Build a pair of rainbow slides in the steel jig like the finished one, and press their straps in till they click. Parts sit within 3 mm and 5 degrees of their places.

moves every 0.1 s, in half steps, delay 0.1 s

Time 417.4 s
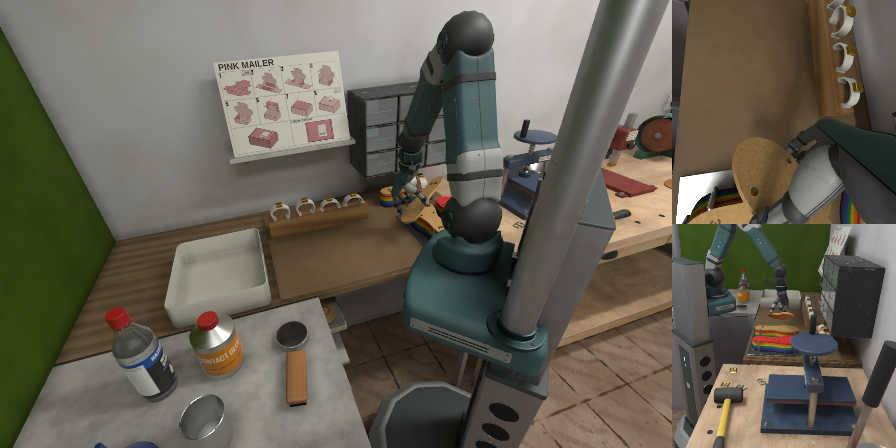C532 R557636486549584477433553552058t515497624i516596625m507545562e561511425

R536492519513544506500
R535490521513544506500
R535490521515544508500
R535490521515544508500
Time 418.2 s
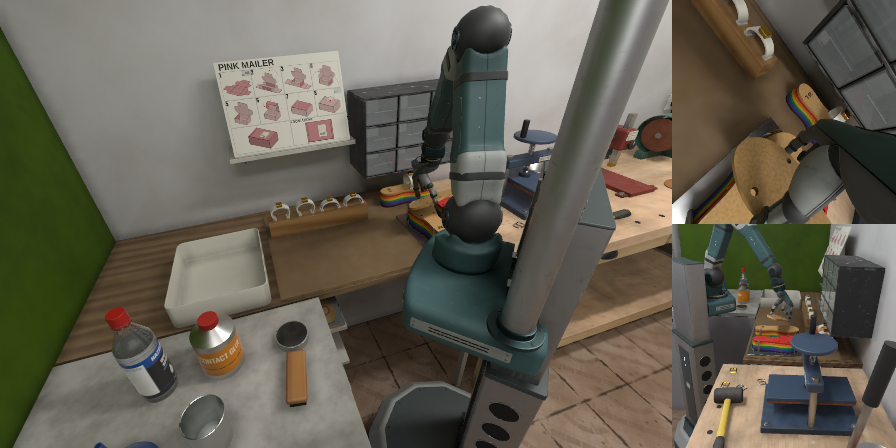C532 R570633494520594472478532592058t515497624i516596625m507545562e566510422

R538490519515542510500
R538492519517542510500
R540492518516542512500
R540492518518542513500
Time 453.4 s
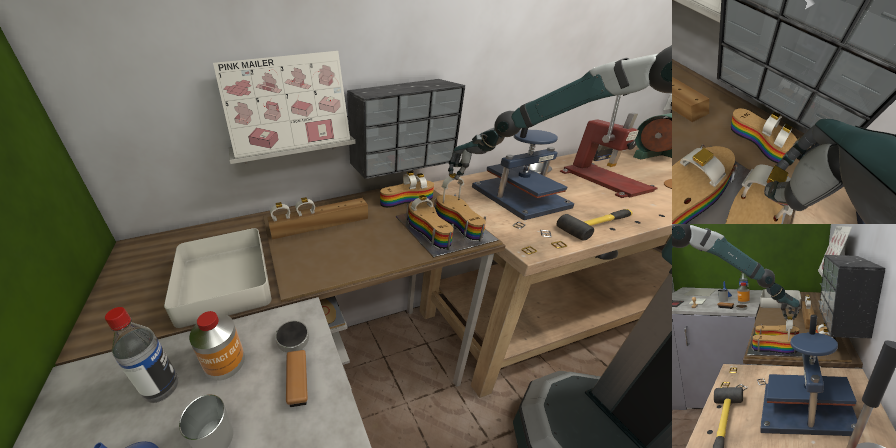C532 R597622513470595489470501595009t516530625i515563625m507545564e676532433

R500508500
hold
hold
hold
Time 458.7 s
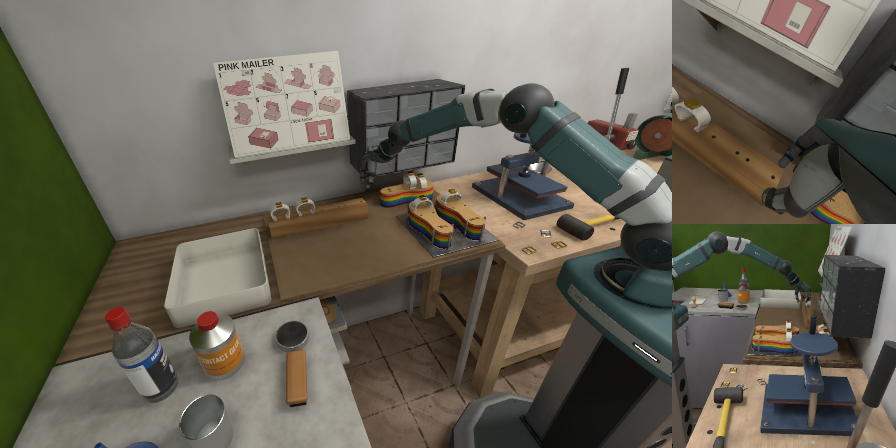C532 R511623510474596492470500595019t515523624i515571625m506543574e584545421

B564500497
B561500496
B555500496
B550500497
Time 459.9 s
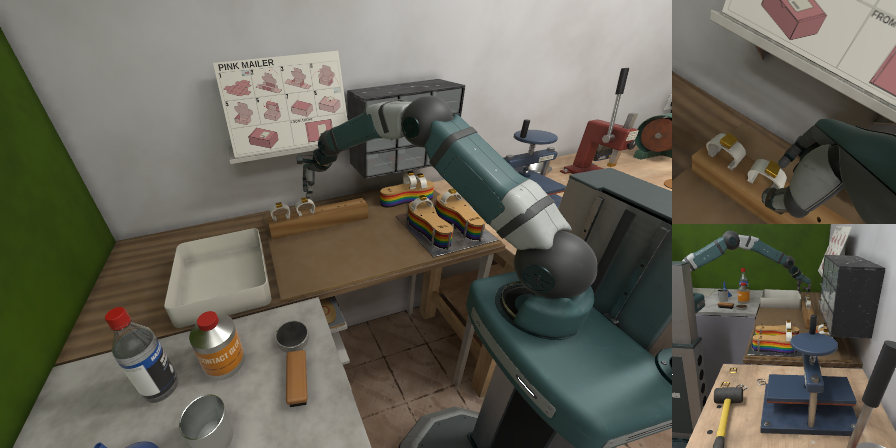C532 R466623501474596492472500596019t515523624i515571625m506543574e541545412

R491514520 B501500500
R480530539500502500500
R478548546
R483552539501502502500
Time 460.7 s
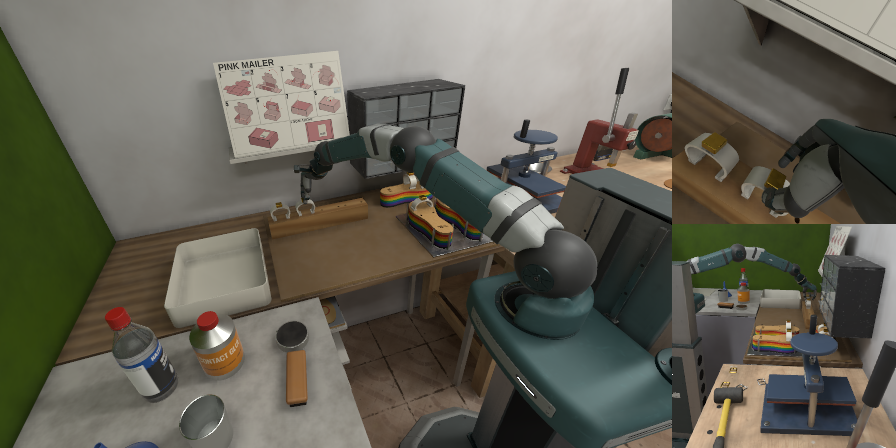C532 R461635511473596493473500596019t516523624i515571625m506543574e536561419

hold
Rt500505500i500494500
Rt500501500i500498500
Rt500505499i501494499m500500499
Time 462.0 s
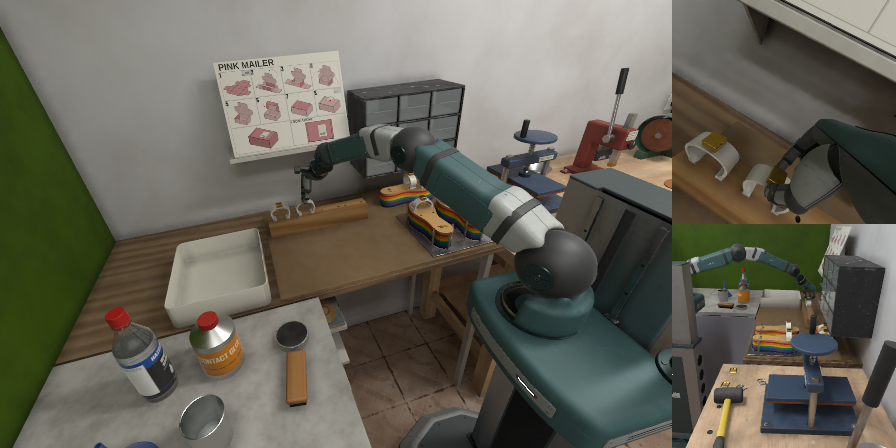C532 R462635511473596493473500596009t516529624i516563625m506543570e536561419

Rt500508498i500493498m500501498
R498500501t500509498i501492498m500501498
R498492501t500510497i501491497m500501498
R500480500t501511497i502490497m500500497
R500466500m500500497
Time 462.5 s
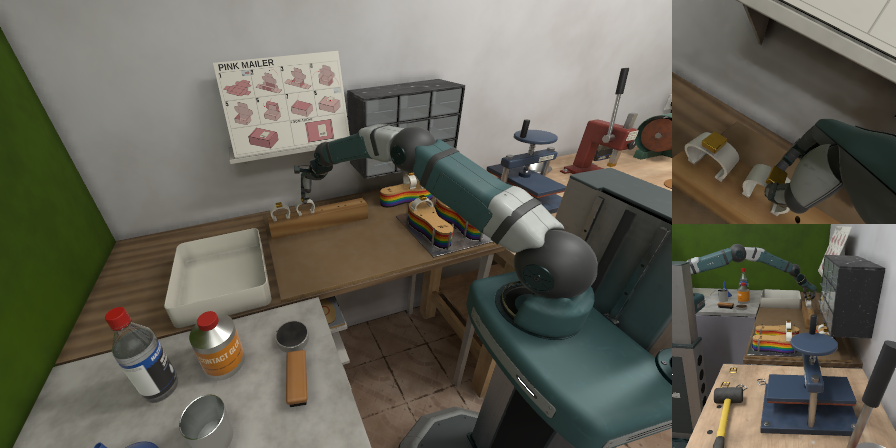C532 R461634511473596493473500596009t515530624i515562625m506545567e537561418

R502458499t501507499i501494499m500500497
R500456500t500505499i500495499m500500499
R500456500
R500456500m500500501
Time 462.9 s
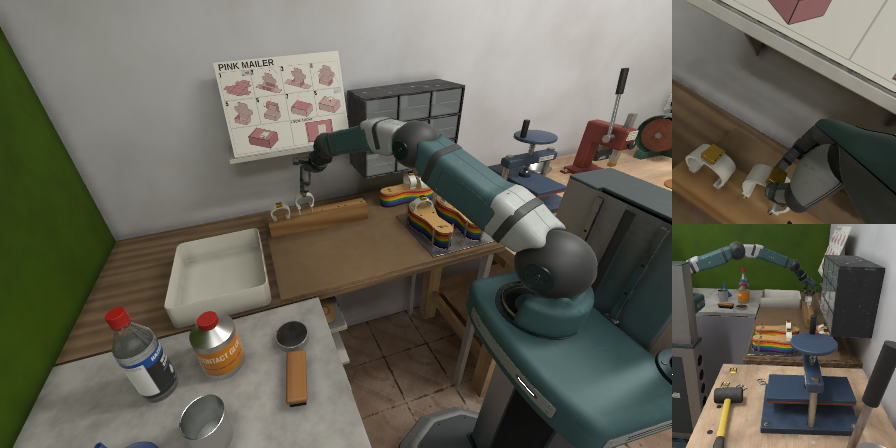C532 R462625511473596493473500596009t515530624i516563626m506544564e537557417

R503456495
R518458478
R537464457
R563472431500502500500
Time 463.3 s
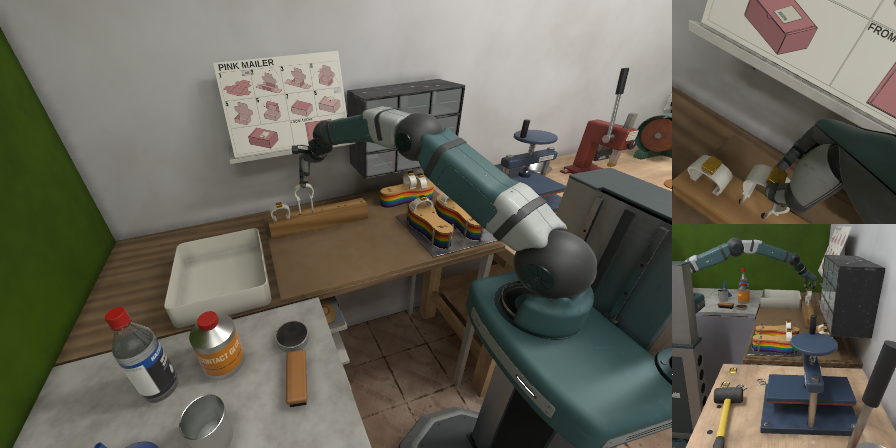C532 R464617508473596493473500596009t515530624i515563626m506544565e541546413

R580480412499502498500t501506499i501494498
R587488404t501508498i501492497
R584492406499502498500t501509498i501491497m500500499
R569496423t501511497i501490497
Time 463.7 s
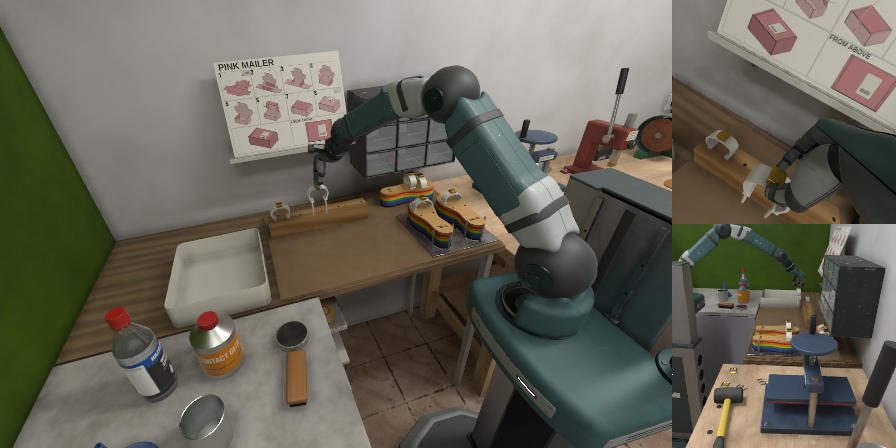C532 R481613490473596494474499597009t515529624i515562625m506544565e553525398

R550498444t501512497i502489497
R526500471t501513496i502488496m500501499
R508500491t501511497i502490497
Rt501507498i501494498
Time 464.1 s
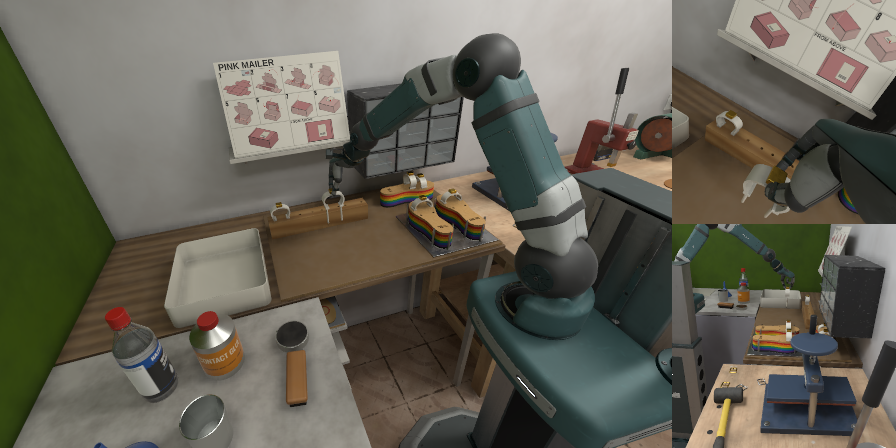C532 R489612479473596494475499597008t515530624i516562625m506545563e557519392

Rt500505499i500495499
Rm500499501 B499500500
B494500500
Rm500499502 B485500501
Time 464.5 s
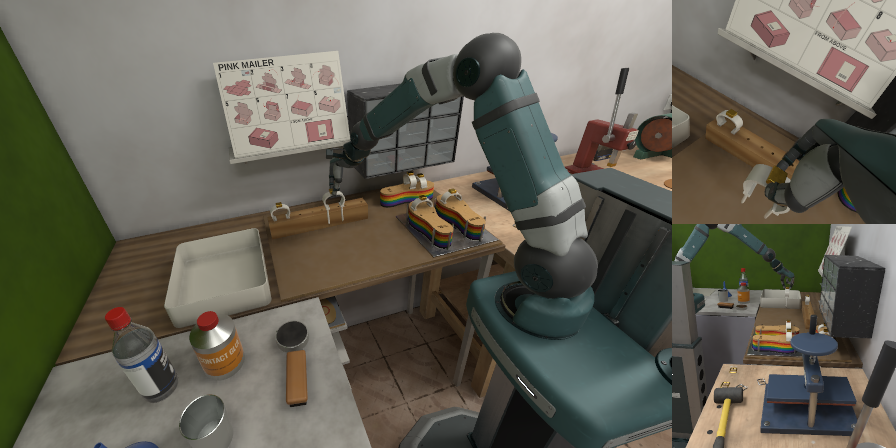C532 R490612480474596493475500597009t515530624i515563625m506545564e558519392

B474500502
B464500503
B454500503
B447500503
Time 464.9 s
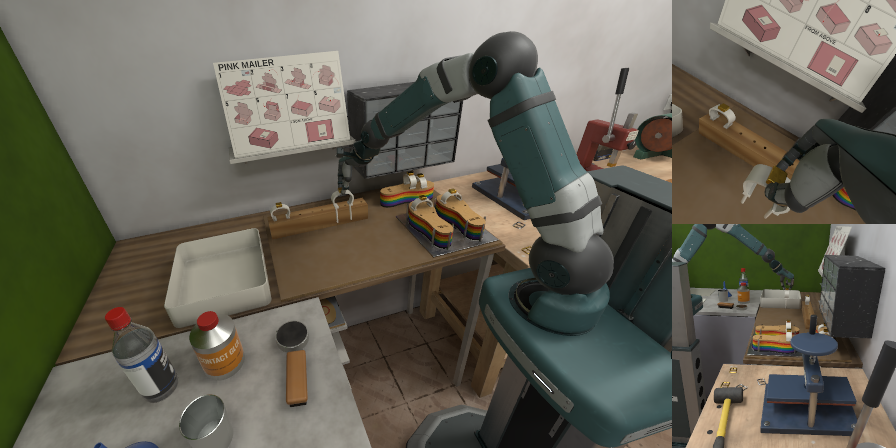C532 R501612482474596493475500597009t515530624i515563625m506544565e572519395

B440500504
B436500504
B433500505
B432500505
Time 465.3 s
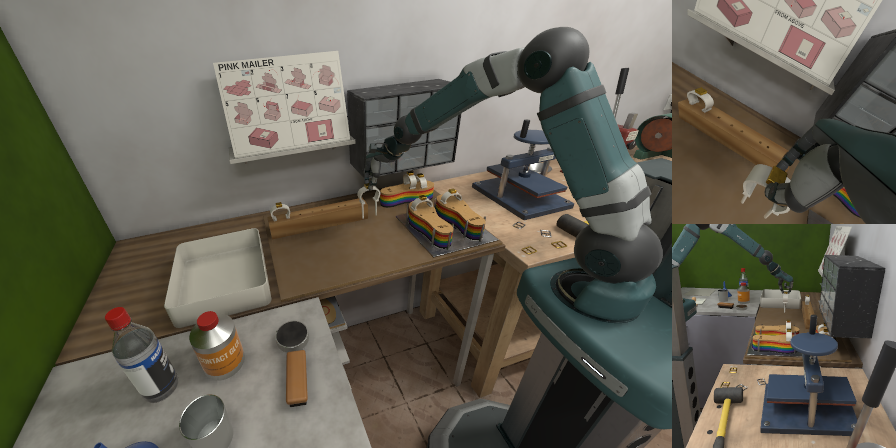C532 R525612487474596493474500596009t515530624i515563625m506544565e597519401

B432499505
B435500504
B440500502
B446500502
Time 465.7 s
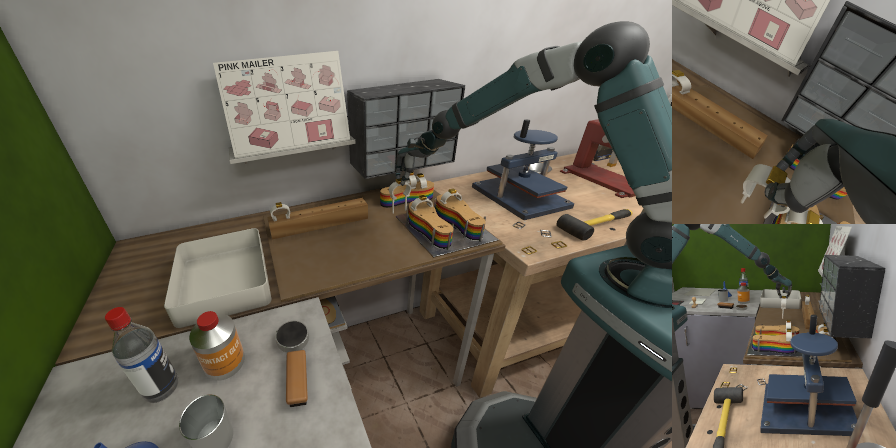C532 R552612492474596493473500596009t515530624i515563625m506544565e624519407

B453500504
B461500503
B471500502
B482500501
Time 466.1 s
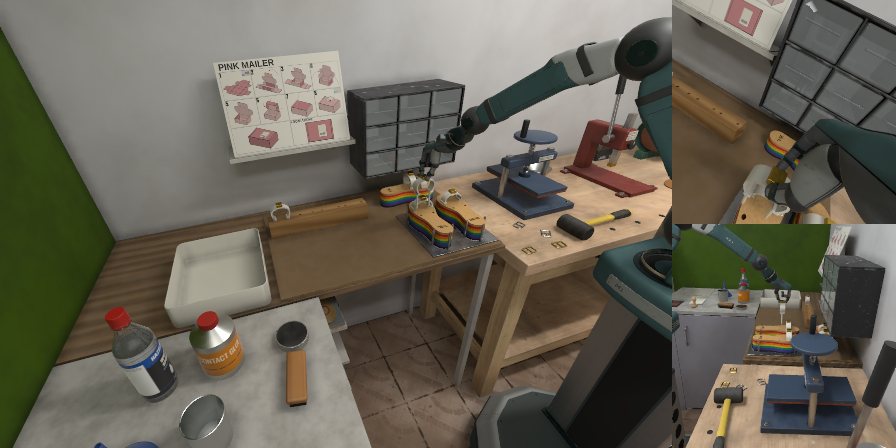C532 R569612496474596492472500596009t515530624i515563625m506544565e641519411

B493500500
hold
hold
hold
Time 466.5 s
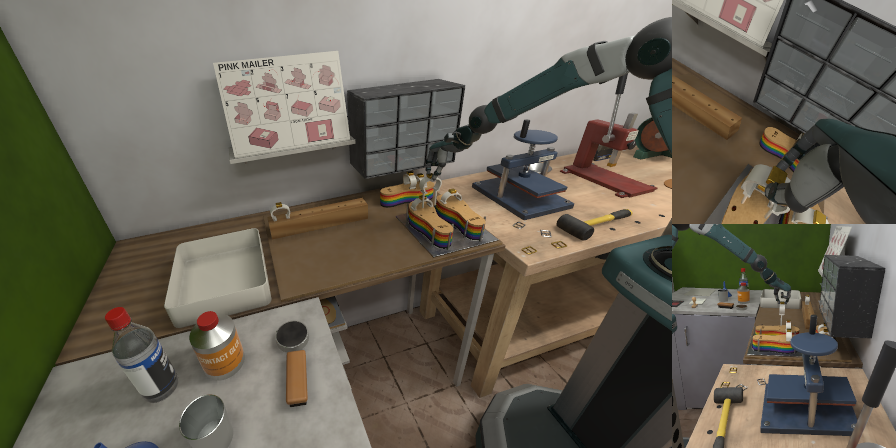C532 R571612496474596492471500596009t515530624i515563625m506544565e642519411

hold
R500506493501500502500 B500500500
R498512487
R498516487500502503500
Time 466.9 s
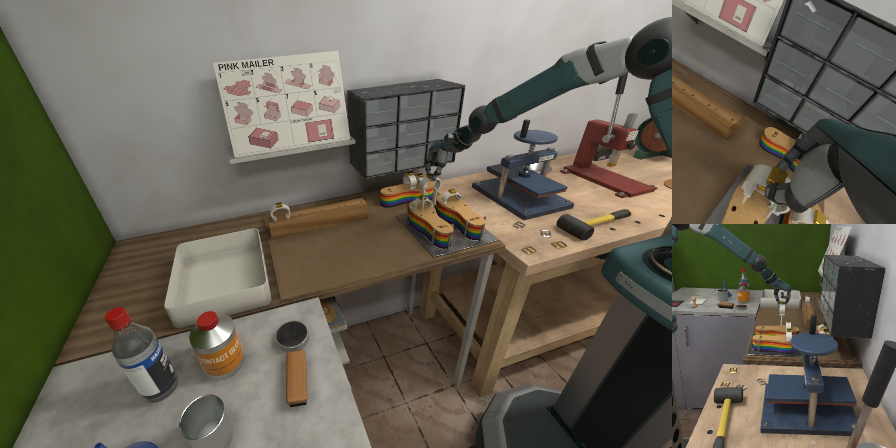C532 R571613495473596493472499596009t515530624i515563625m506544565e642519411

R500516493
R500516497
R500514500
R500512500
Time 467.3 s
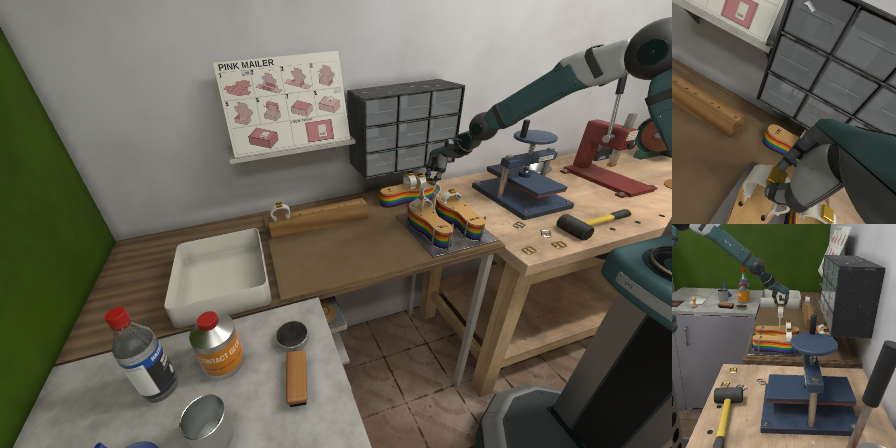C532 R571616494472596493472499596009t515530624i515563625m506544565e641520412

R500512500
R500512500
R500512500
R500508500
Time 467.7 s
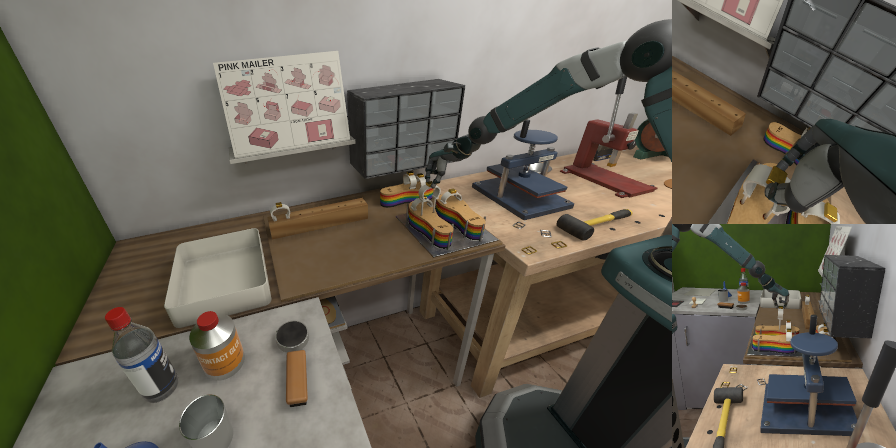C532 R571619494472596493472499596009t515530624i515563625m506544565e641521413

hold
hold
hold
R500514500
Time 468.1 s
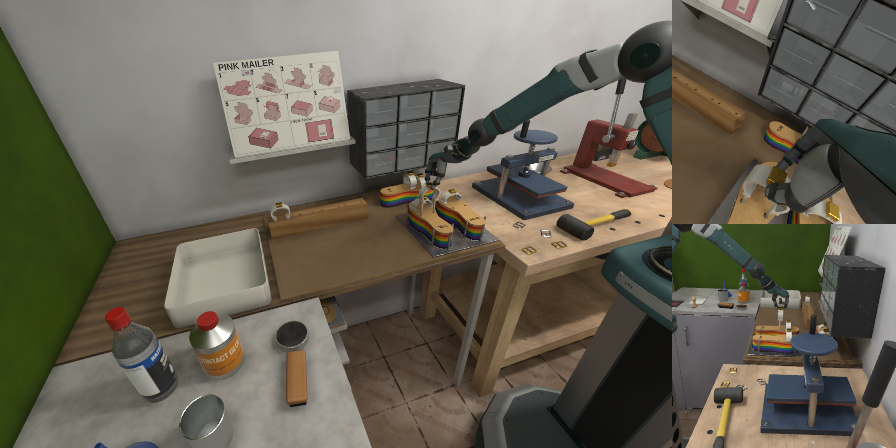C532 R571620494472596493472499596009t515530624i515563625m506544565e641521413

R500528500
R500538500
R499542498
R500542497
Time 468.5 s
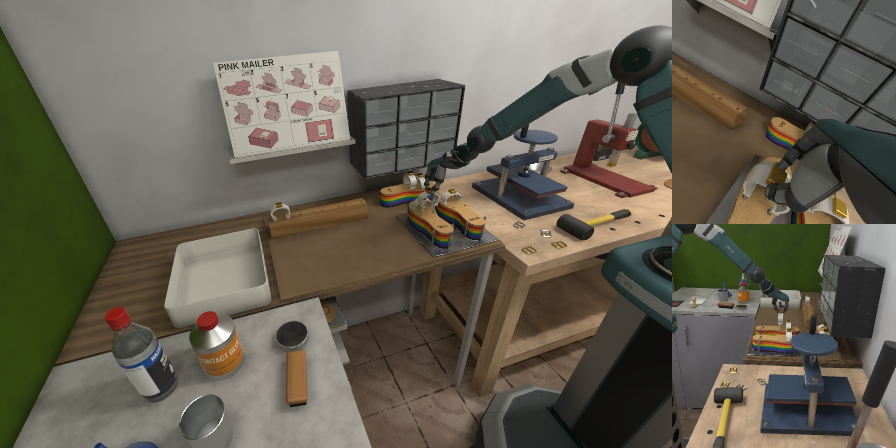C532 R571627494472596493472499596009t515530624i515563625m506544565e638523416

R500538500
R500534500
R500530500
R502528499t501506498i501494498m500501499
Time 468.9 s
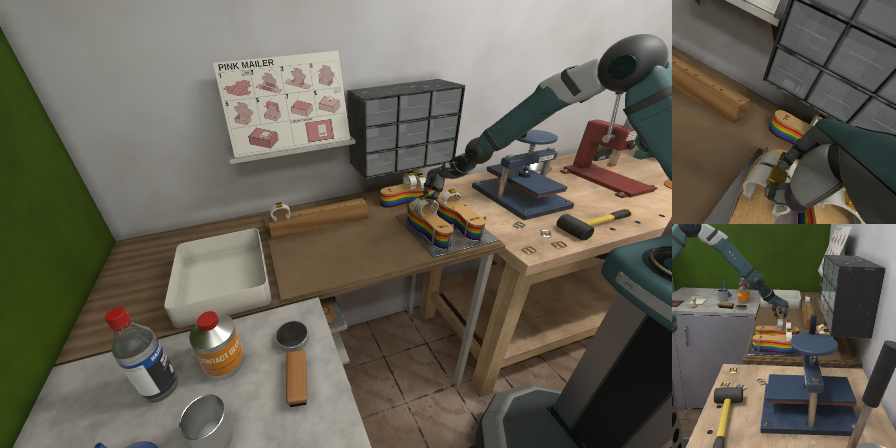C532 R571633494472596493472499596009t516529624i515562625m506544565e636526418

R500536500500500500500t500506499m500501500
Rm500500501
R500528500
Rt500508498i501494499
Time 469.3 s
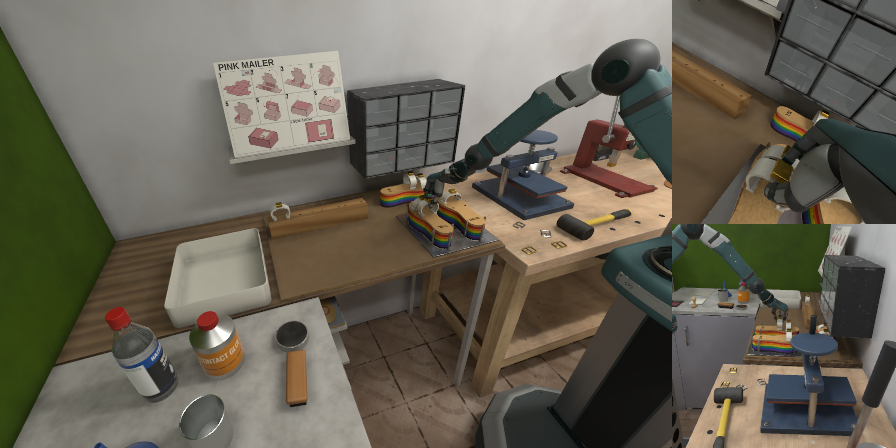C532 R571638494472596493472499596005t516531624i516558624m507544565e635528420

Rt500507498i500496499
Rt500505499
Rt500501500i500499499
R500500500t500498500i500502500
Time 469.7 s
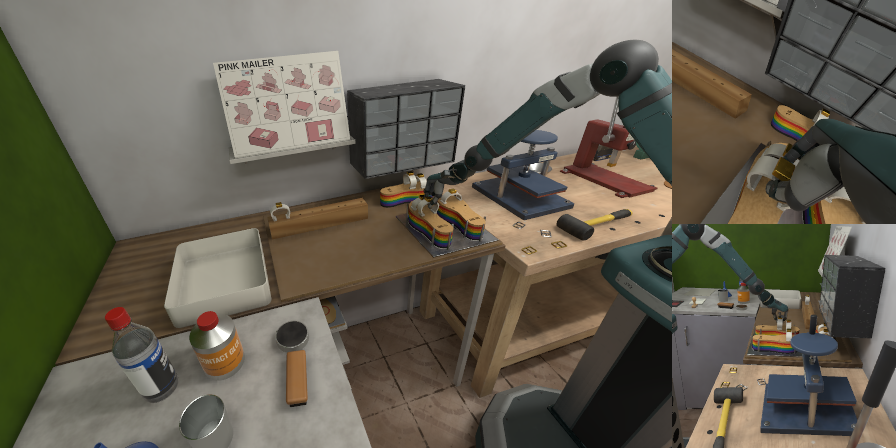C532 R571638494472596493472499596004t516532624i516557624m507544566e635528420

Rt500496500i500504500
R500498500t500495500i500505500
R500480500t499491500i499510501m500500502
R500464500t499495500m500501504
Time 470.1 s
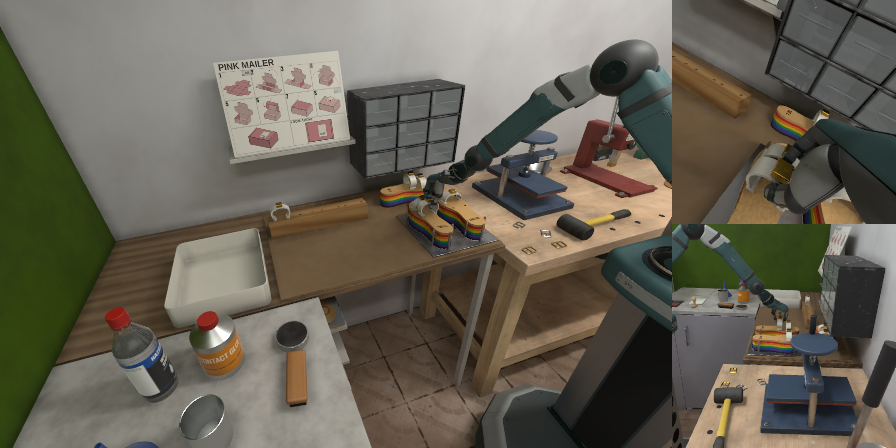C532 R571636494472596493472499596016t515524624i516566624m507544567e636527419

R492454506t500497500i499506501
R480454517m500501503
R451460542499498498500
R425468564499496498500i500501500m500500502
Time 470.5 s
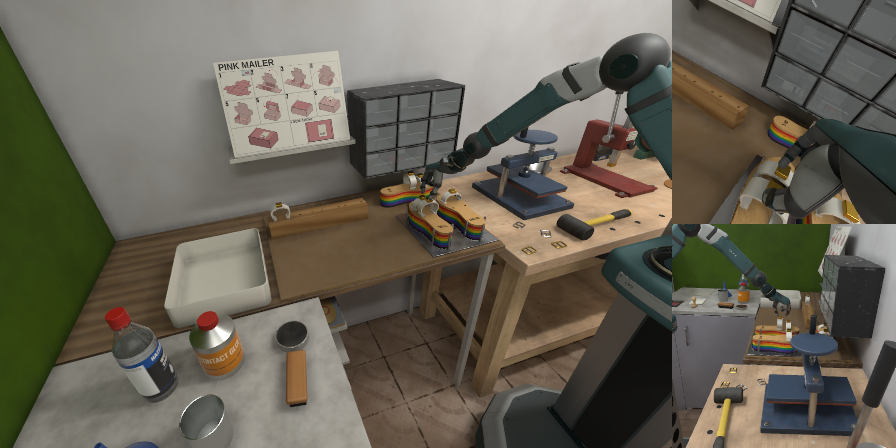C532 R566627498472596493472499596020t515523624i515570625m507545570e636527419

R409478578
R408484581500498500500m500500502
R426490568
R447494550501498502500m500499501
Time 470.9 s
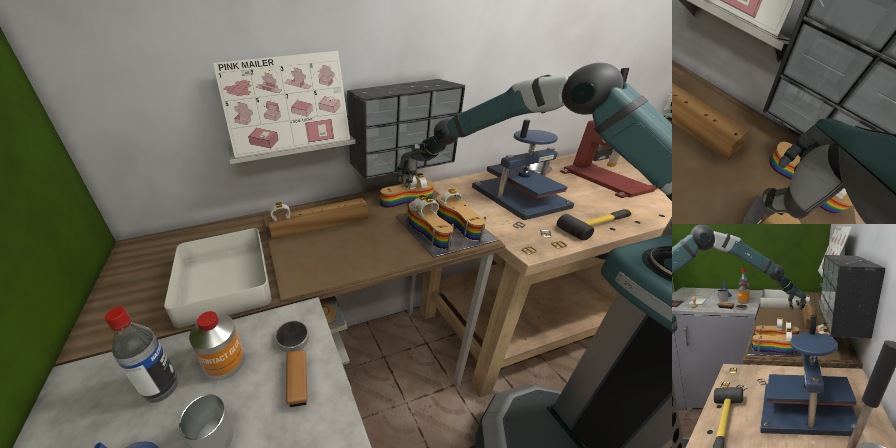C532 R548624514473596491469501595020t515523624i515571625m507545572e626542428

R472498526m500499501
hold
Rm500499501
R500498500
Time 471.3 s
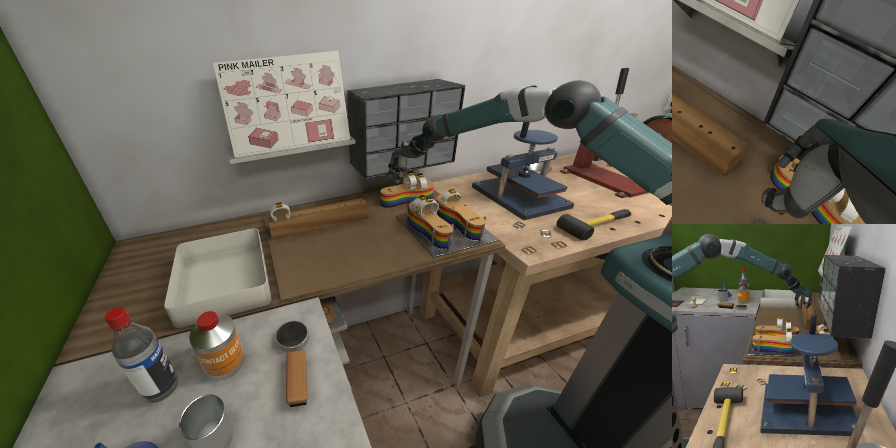C532 R545623517473596491469500595020t515523624i515571625m507544573e624546430

hold
hold
B505500500
B513500500
B523500499
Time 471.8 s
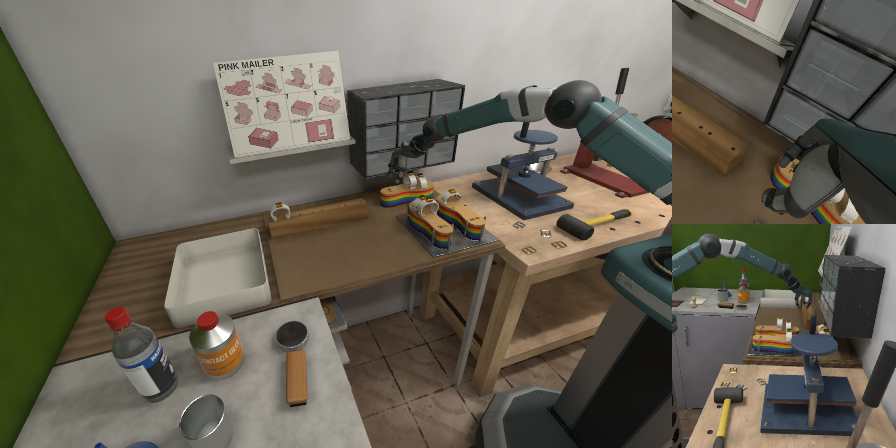C532 R544623517472596491469500595019t515523624i515571625m507543574e622546430

B533500499
B542500498
B549500498
B555500498
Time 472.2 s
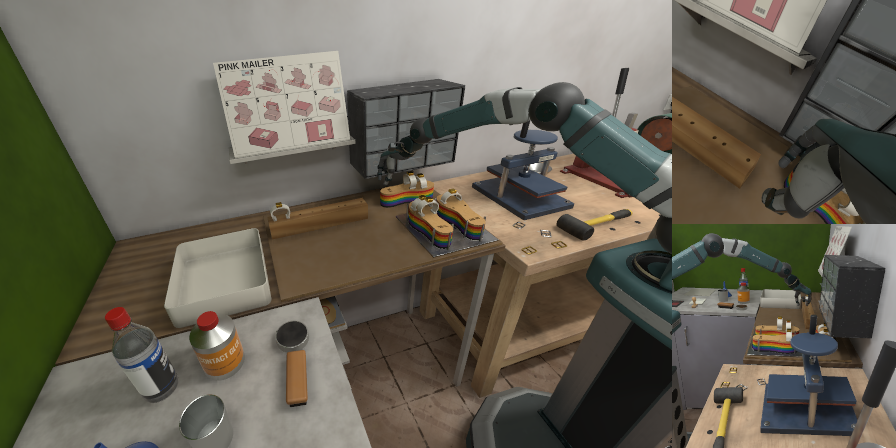C532 R529623514472596491469500595019t515523624i515571625m507543574e606546426

B561500497
B565500497
B568500497
B570500497
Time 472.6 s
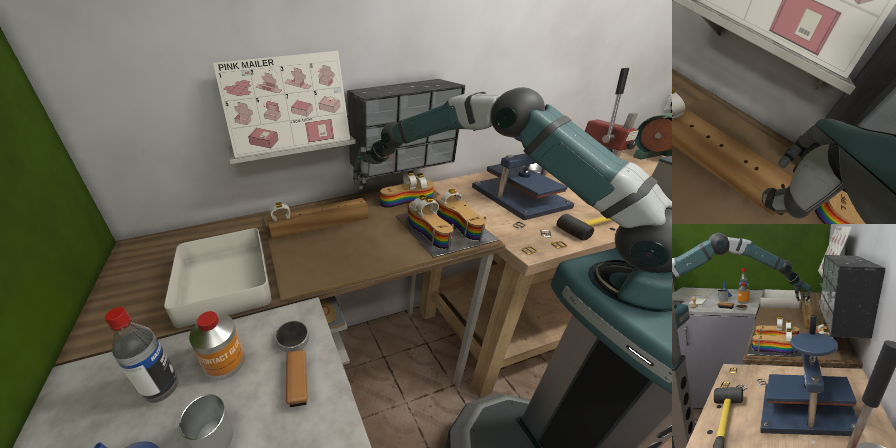C532 R504623508472596492470500595019t515523624i515571625m507543574e579546420

B570500497
B569500497
B567500498
B563500498
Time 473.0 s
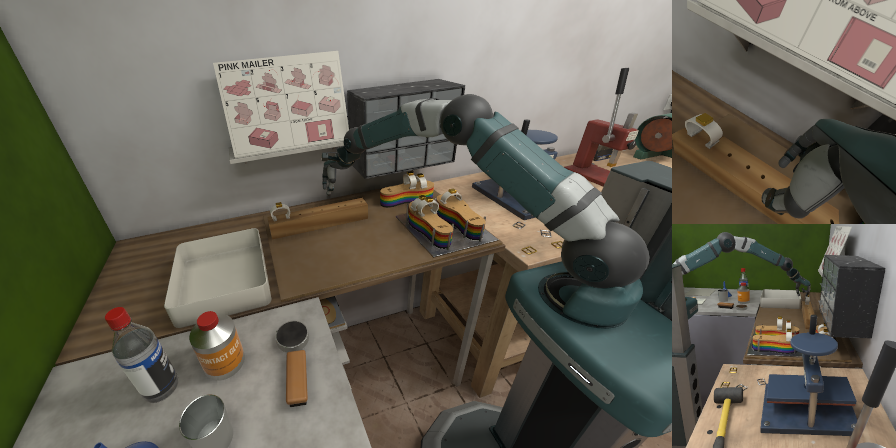C532 R476623502472596492471500596019t515523624i515571625m507543574e551546413

B557500498
B551500498
B544500498
B535500498
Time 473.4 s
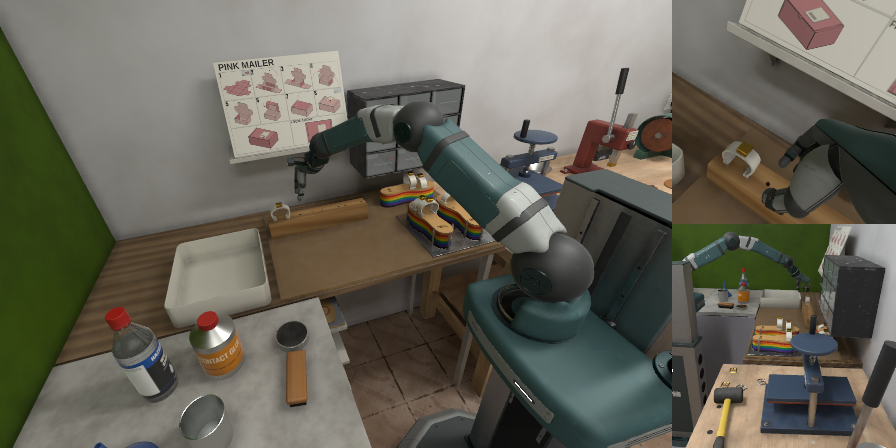C532 R454623497472596492471500596019t515523624i515571625m507543574e530546408

B526500499
B517500500
hold
hold
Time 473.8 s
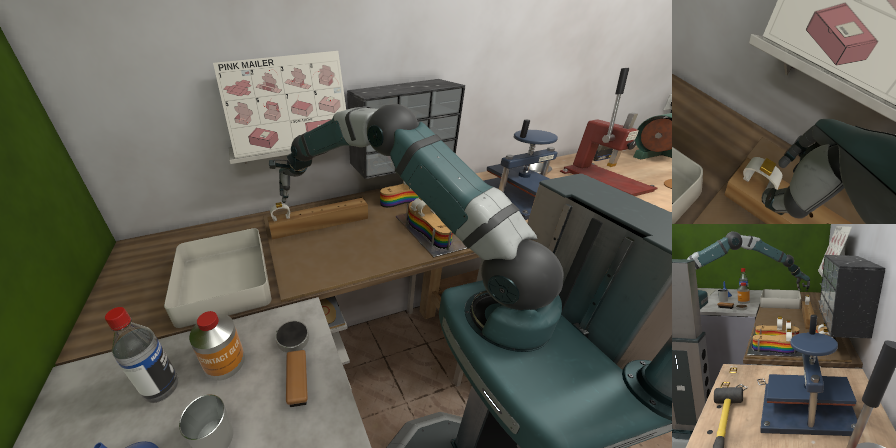C532 R445623495472596492472500596019t515523624i515571625m507543574e522546406

hold
hold
hold
hold
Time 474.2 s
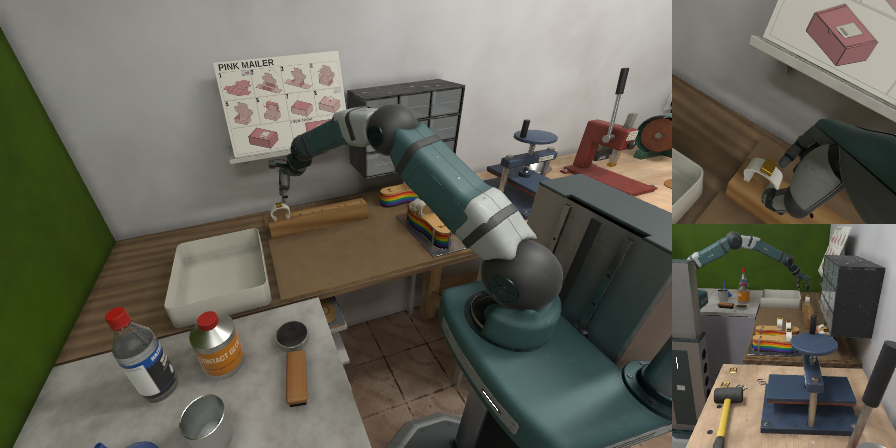C532 R445623495472596492471500596019t515523624i515571625m507543574e522546406

hold
R488514520
R473530537
R471548544498502501500
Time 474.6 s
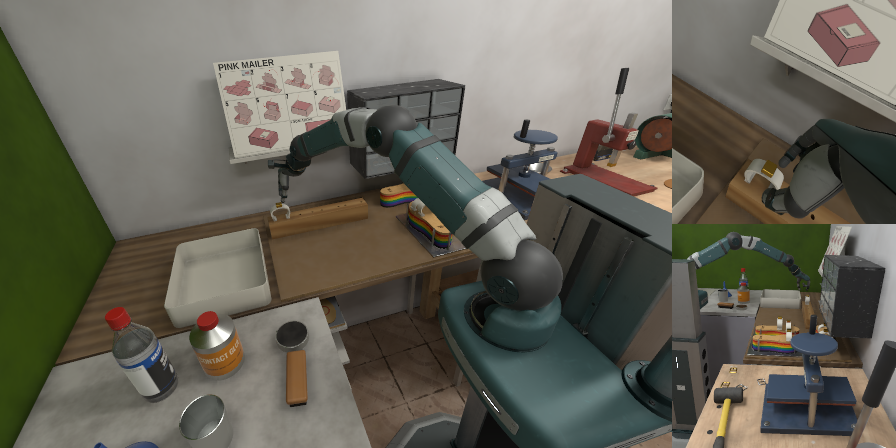C532 R443625498472596492471500596019t515523624i515571625m507543574e520553409

R476554537
R488542520
R497524505
R500508500
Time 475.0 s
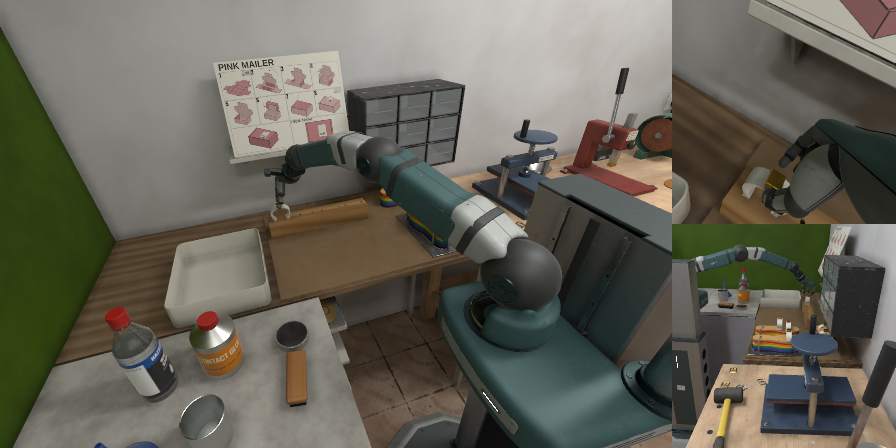C532 R439634504472596492472500596019t515523624i515571625m507543574e517565413

hold
hold
Rt500511500i500490500
Rt500503500i500498500
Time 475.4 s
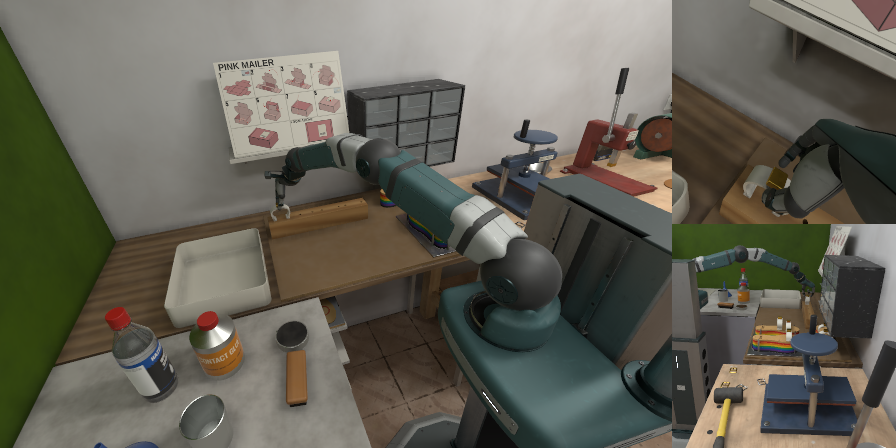C532 R439635504472596492472500596016t515525624i515569625m507543574e517565413

Rt500502500i500498500
Ri500499500
Rt500506499i500494499
Rt501509498i501491498m500500497
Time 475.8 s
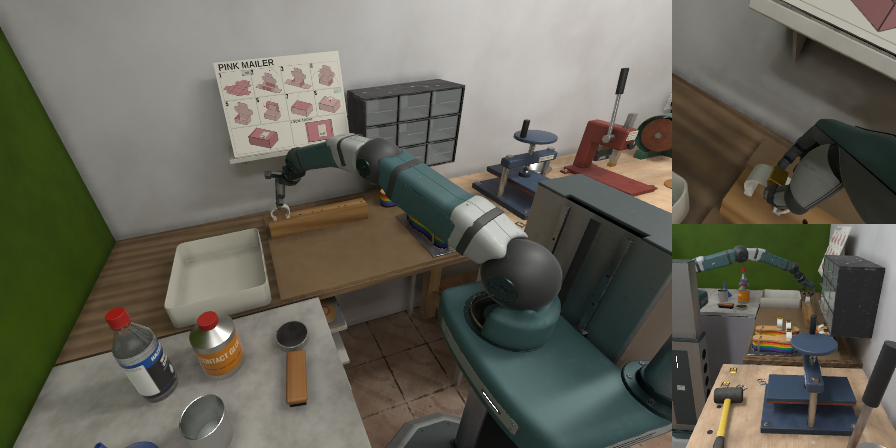C532 R439635504472596492472500596011t515528624i515565625m507543574e517565413

Rt500506499i501494499
Rm500500497
Rt500505499m500500497
Rt500506499
Ri500495499
